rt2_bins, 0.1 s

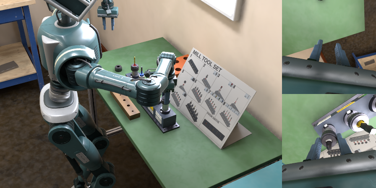R 424 -177 969, 0 0 -100, 5 100 0, 41. L 258 449 1027, -1 0 -100, -95 30 1, 34. Base. Camera 35 -1441 2014, 17 77 -61, 98 -21 0

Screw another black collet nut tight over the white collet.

0 128 128 128 128 128 128 185 128 128 128 128 128 128 177 128 128 128
